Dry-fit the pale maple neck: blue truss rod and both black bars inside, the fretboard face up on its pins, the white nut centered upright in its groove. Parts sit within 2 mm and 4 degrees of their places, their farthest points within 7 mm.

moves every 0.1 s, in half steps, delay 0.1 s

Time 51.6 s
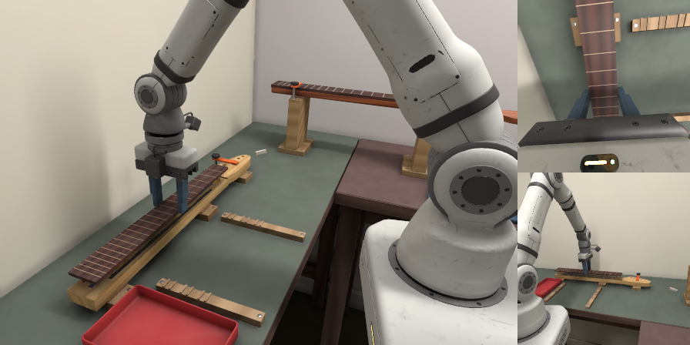C525 R458599409501600500592499462048e515473385

R500504500
hold
hold
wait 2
R500504500
R499508498
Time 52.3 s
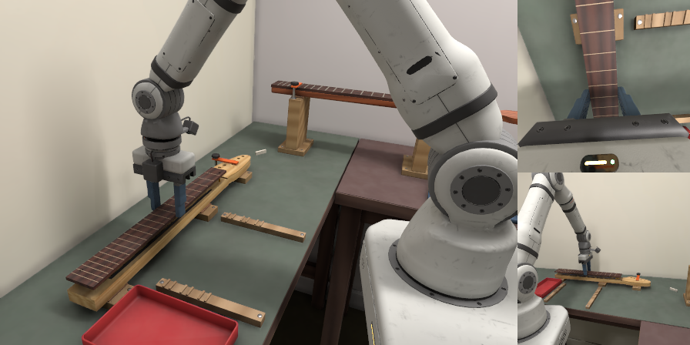C525 R458600409501600500592499462048e515473385

R499510498
R500506500
R500504500
R500504500
R500506500
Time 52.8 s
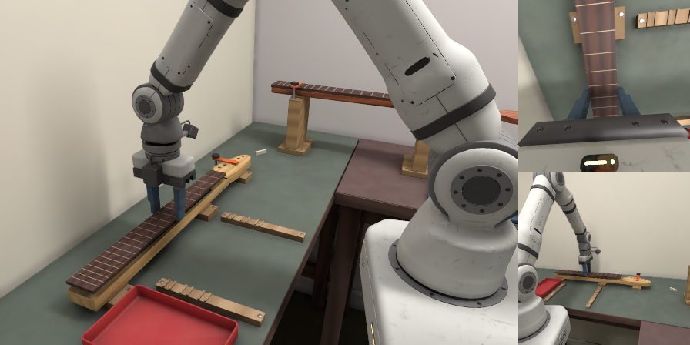C525 R458602409501600500592499462048e514474386

R500508500
R500514500
R500520500
R500524500
R500524500
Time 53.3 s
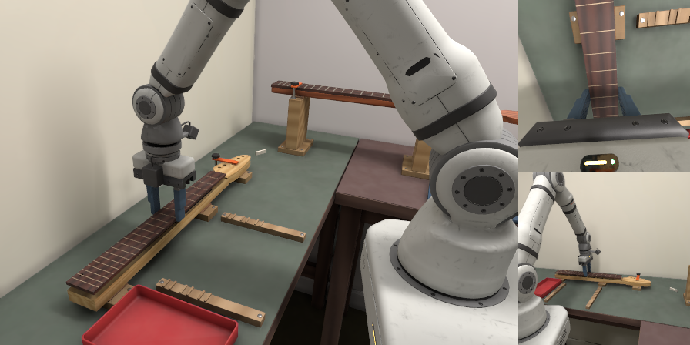C525 R458604409501600500592499462048e512475386

hold
hold
R500516500
R500518500
R500522500
hold
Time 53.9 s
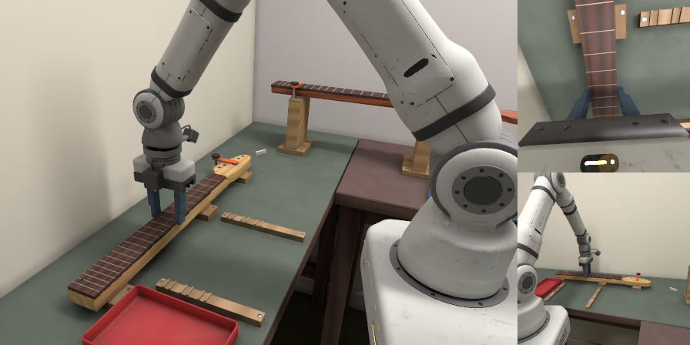C525 R458604409500600500592500462048e512476386

R500524500
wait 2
R500512500
R500502500500500500514
R500500500
hold
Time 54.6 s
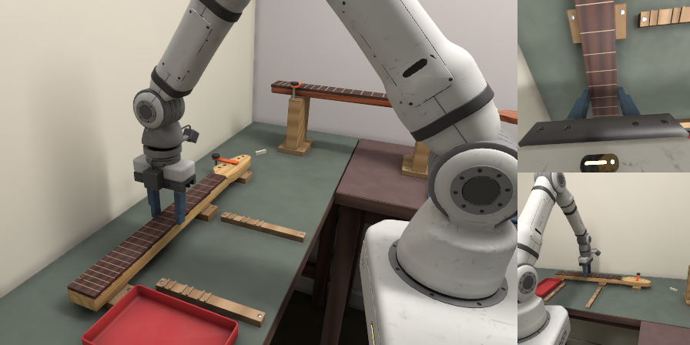C525 R458605409500600499592500462056e513475386

hold
hold
hold
R504484505
R508472517500500500460
R521476547500500500460
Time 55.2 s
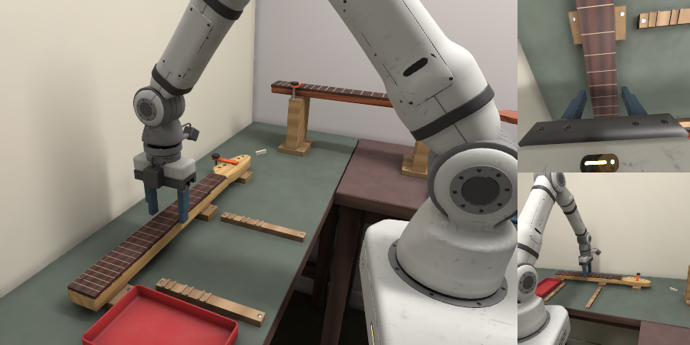C525 R458602410500600500592500462062e515474386

R533490576500500500460
R537496592500500500460
R540498595
R540500595
R539502591
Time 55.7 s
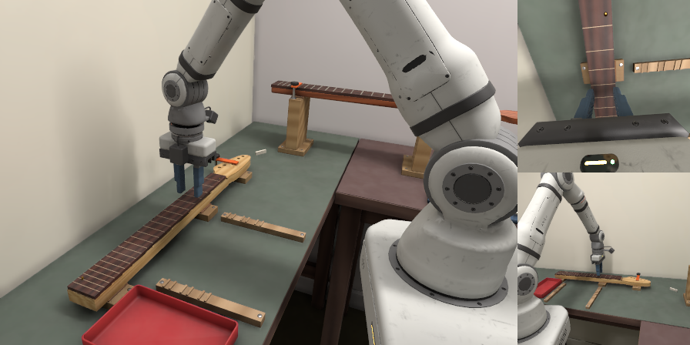C525 R468600433500600499592500462024e520474398

R531508574
R522514551
R509514526
R503514508
R500514500
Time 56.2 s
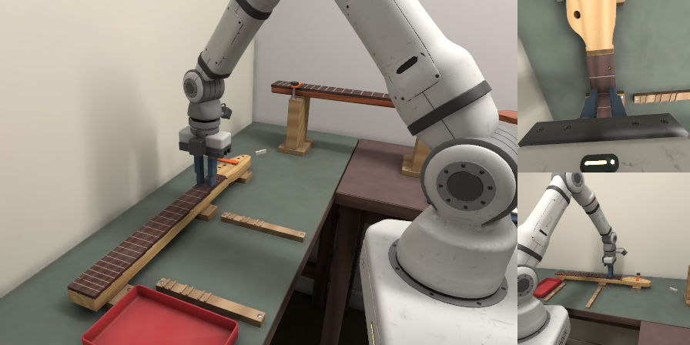C525 R472603445500600499592500462020e521477404

R502516499
R502520499
R502524499
hold
hold
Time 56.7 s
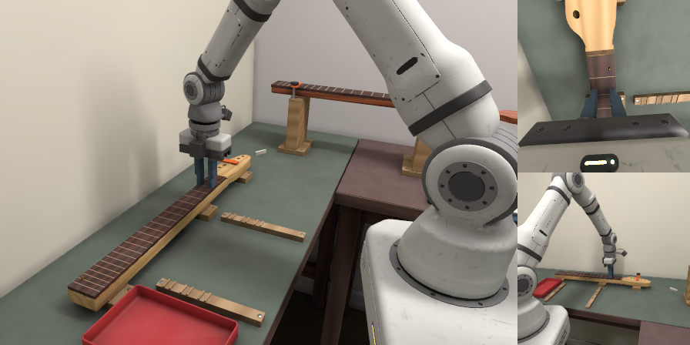C525 R473603445500600500592500462020e521478405

R501502502
R503484508500500500535
R512466529500492500500
R520458550500484500500
R529472571500474500500
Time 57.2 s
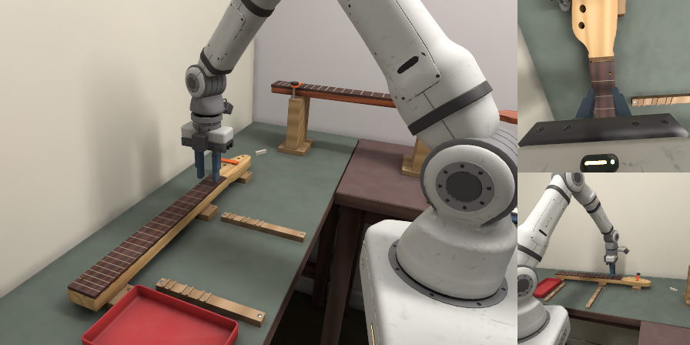C525 R476597453500600499595499469043e524476406

R534488585500466500500
R537498595500464500500
R540500598500464500500
R541500600500466500500
R540500598500466500500
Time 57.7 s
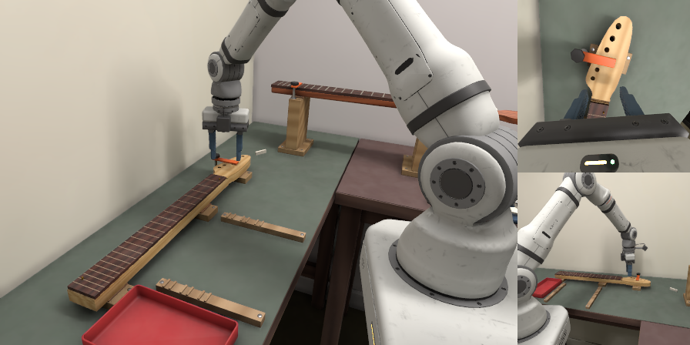C525 R486596478500600498600500501055e529482418

R540500598502464499500
R538500599503464500500
R538500599501464502500
R541500600500464500500
R541502600502464499500
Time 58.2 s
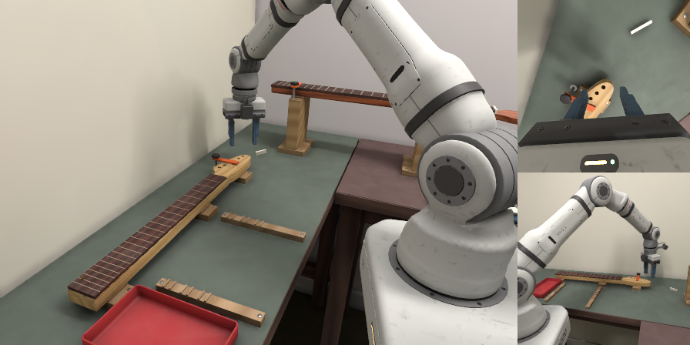C525 R495596502500600498595501531055e534493432

R538502597502466499500
R536506591500466500500
R532514581500466500500
R525536566503474500500
R518554547503486500500
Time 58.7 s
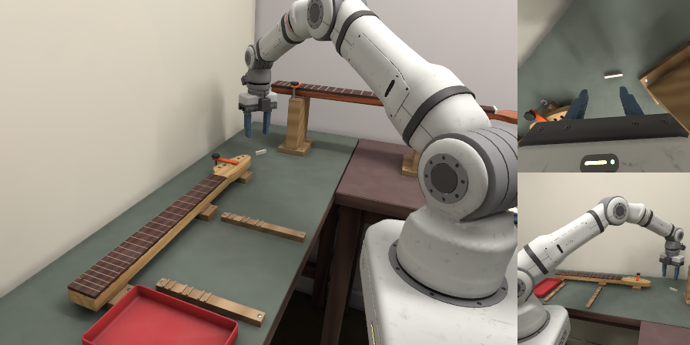C525 R504602525500600499581501558055e538510445

R511556524
R503544508
R500526500
R498512501
R500504500
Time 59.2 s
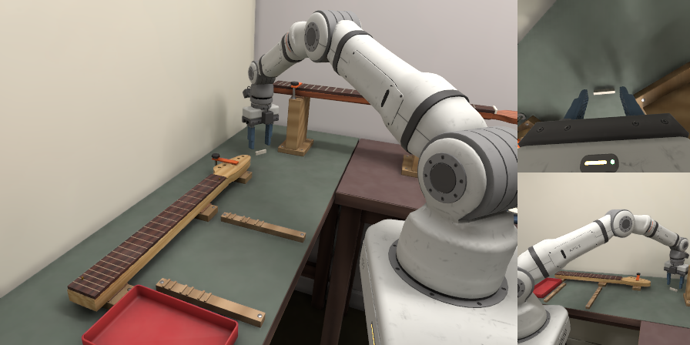C525 R505610528500600499581500559055e538518448

hold
hold
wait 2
R500508500
R500514500
R501516502
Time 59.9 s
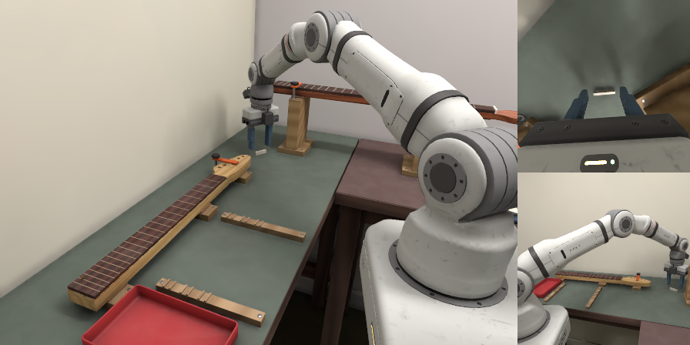C525 R505612528500600499581500559055e538519448

R501514502
R500512500
R498508501
hold
R500500500
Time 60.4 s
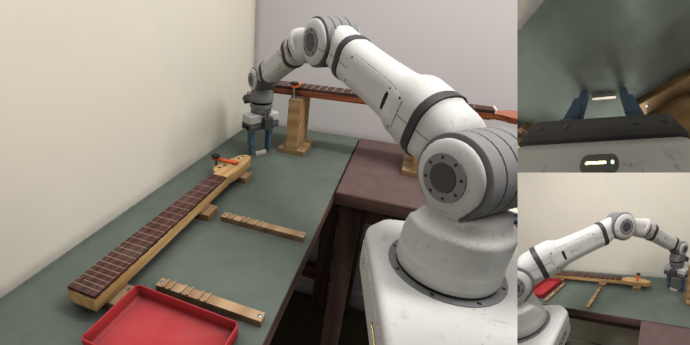C525 R505614528500600499581500559055e537521449

R502500499500500500460
R500500500500500500460
R500498500500500500460
R500500500500500500460
R500500500500500500460
R500500500500500500490
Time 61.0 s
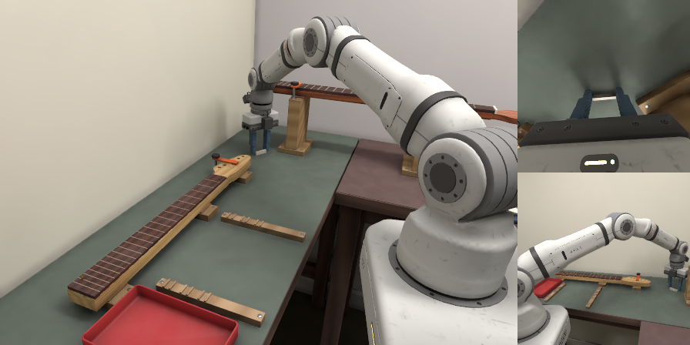C525 R505614528500600499581500559041e537520449

R500500500500500500490
R500500500500500500490
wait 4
R500480500
R500458497
R499430496
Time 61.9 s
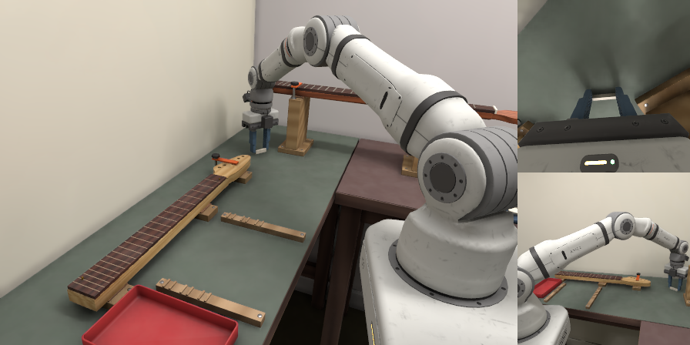C525 R505609528500600500581500559041e538518448

R496416488
R488428471498510501500
R482454451498522501500
R476478438500530503500
R472488431500534503500
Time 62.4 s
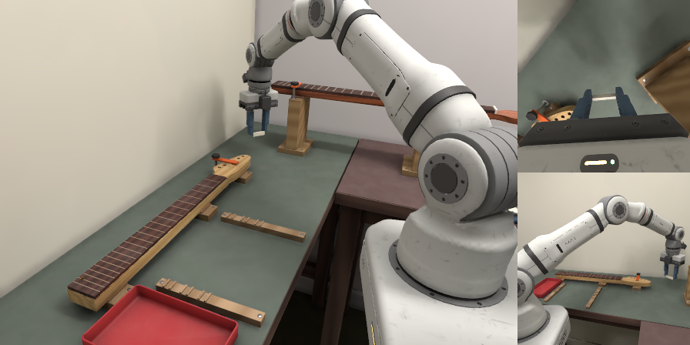C525 R501595518499600500588501548041e537502441

R470496425498536504500
R471498422498536504500
R468498419500536503500
R468498419500536503500
R468500419498536504500
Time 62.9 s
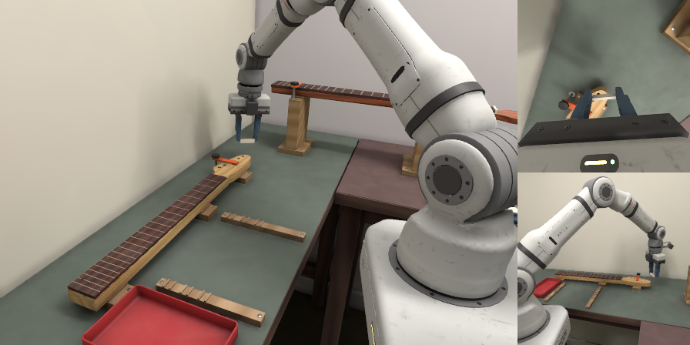C525 R493595497496600500599504516041e535488429

R469500420498536504500
R469498420500538503500
R468498419500538503500
R469500420498536504500
R471502426498536504500
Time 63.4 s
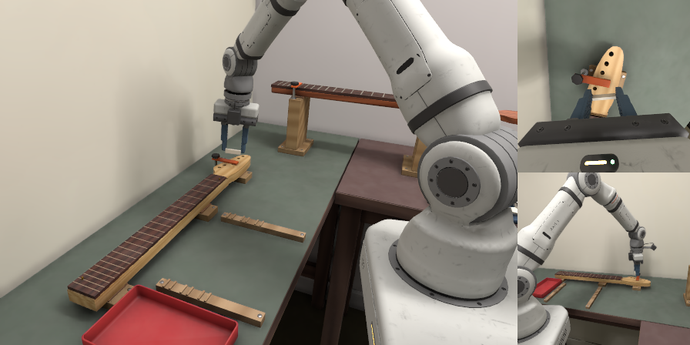C525 R485595476493600502598507482041e532479417

R474506437500534503500
R480512447500530503500
R484520459498518501500
R489526473
R493522485
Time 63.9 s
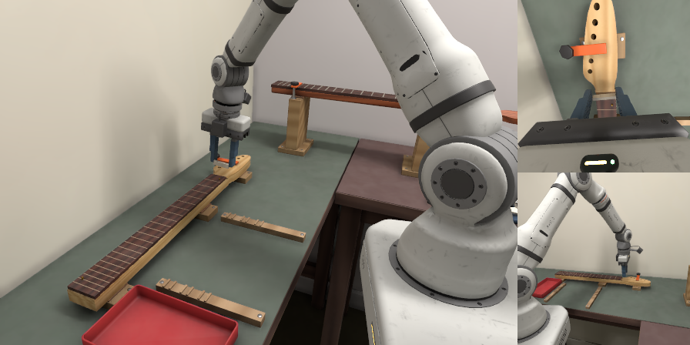C525 R480600463493600502592508462041e529477412

R499514496
hold
hold
hold
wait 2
R499506498
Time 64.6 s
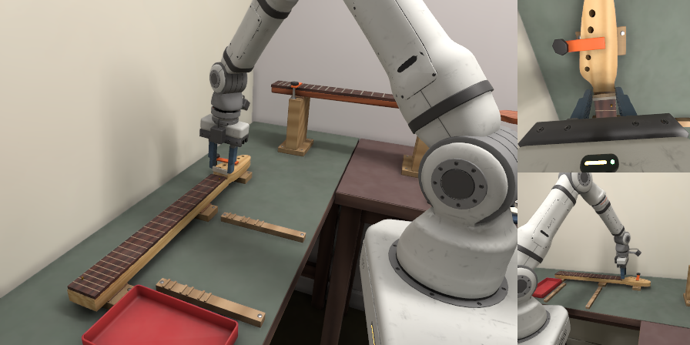C525 R480601463493600502592508462041e528478412

R499514498
R499514498
R500510500
hold
R500502497
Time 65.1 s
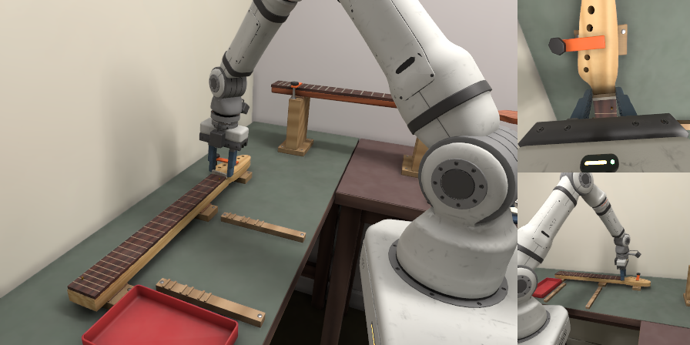C525 R480603462492600502592508462041e527479413

hold
hold
R500502500498500497500
R500504500497500492500
R498508501496500488500
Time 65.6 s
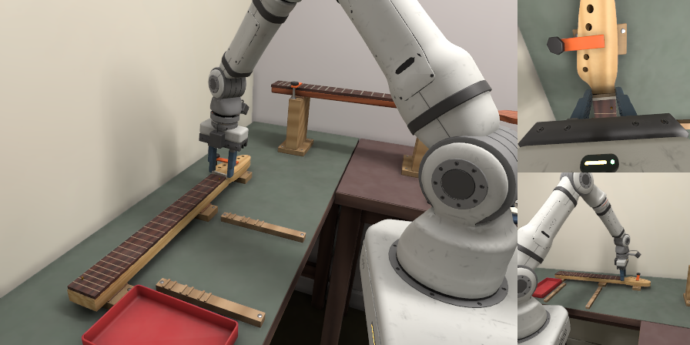C525 R480604462495600501592505462041e526480413

R498510501496500488500
R500512500
R500512500
hold
hold
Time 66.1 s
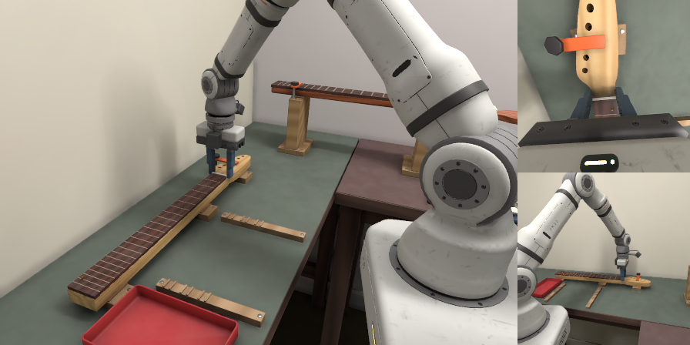C525 R480605462500600499592499462041e524482414

R500506500
R500502500500500500514
R500500500
hold
hold
hold
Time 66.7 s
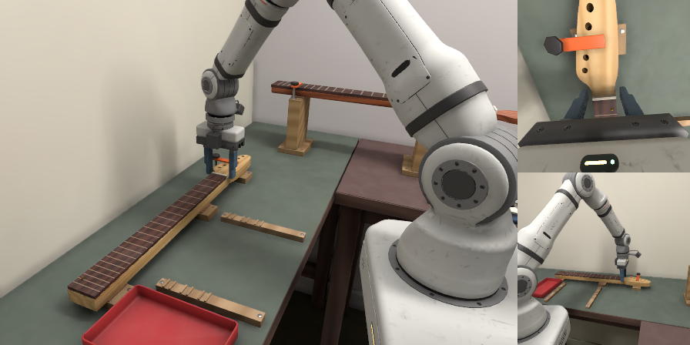C525 R480605462500600499592499462055e524482414

hold
R500482500
R502462499
R505434494
R512418489
R518412484
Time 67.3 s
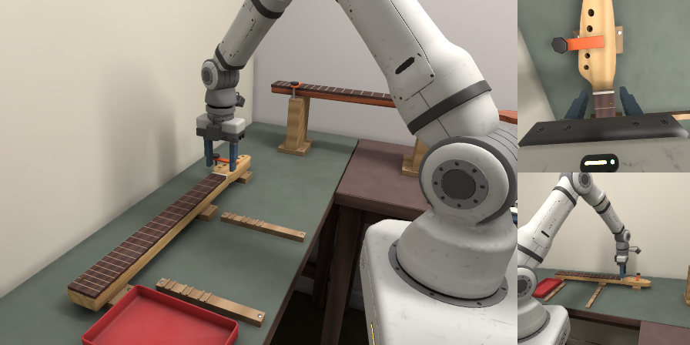C525 R480595462500600499592500462055e529475409

R523418480
R519436483
R513458488
R507478492
R503490498
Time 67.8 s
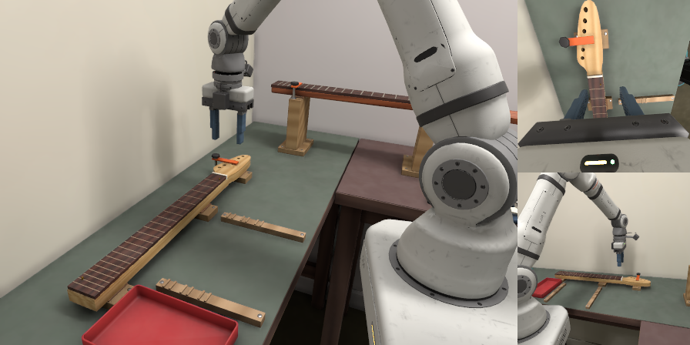C525 R485578457500600499592500462055e536467401

R502496499
hold
hold
hold
hold
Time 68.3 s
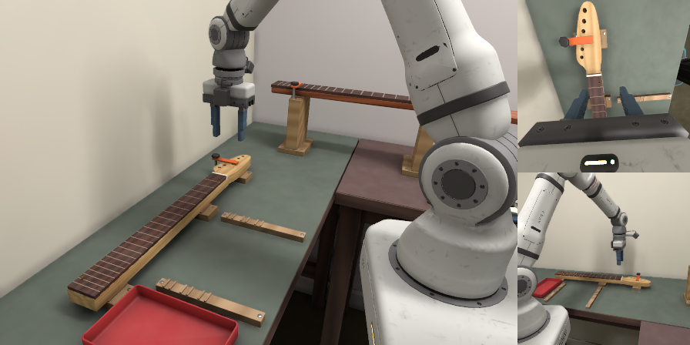C525 R485577457500600499592500462055e537467401

hold
hold
hold
hold
hold
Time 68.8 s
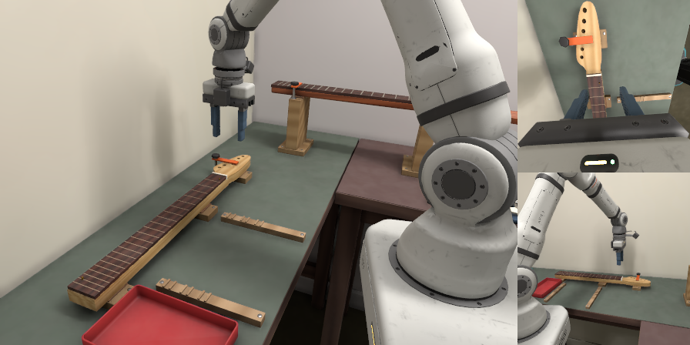C525 R485577457500600499592499462055e536467401

done
